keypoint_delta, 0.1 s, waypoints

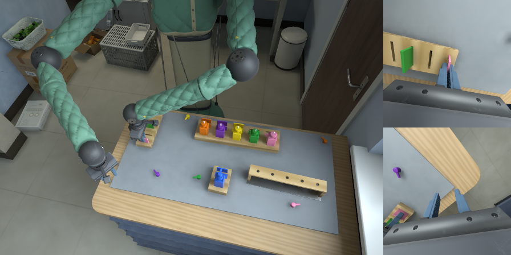R -399 1020 461, 0 100 0, -71 0 -71, 36. L -299 1102 698, 0 100 0, -22 0 -97, 4. Base. Camera 1159, -4 82 57, 100 5 0

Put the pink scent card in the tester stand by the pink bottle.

R500500500499500500499500500 L500491501500499502498500494 B500500500
